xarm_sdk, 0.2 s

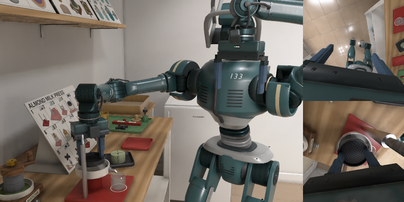R 577 -212 116, 0 1 -100, -95 31 0, 57. L 376 182 362, 0 0 -100, 0 -100 0, 110. Base. Camera 1111 502 491, -74 -64 -21, -65 76 0
right.set_servo_cartesian([576.6, -212.5, 116.1, 179.8, 0.4, -107.8])
right.set_gripper_position(443)
left.set_servo_cartesian([375.7, 181.5, 362.1, 180.0, 0.0, 0.1])
left.set_gripper_position(850)
base.move(0.0, 0.0, 0.0)

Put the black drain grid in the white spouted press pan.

right.set_servo_cartesian([576.0, -212.0, 116.3, 179.8, 0.5, -107.7])
right.set_gripper_position(464)
left.set_servo_cartesian([375.5, 181.9, 362.4, 180.0, 0.0, 0.1])
base.move(-0.2, -0.1, 0.0)
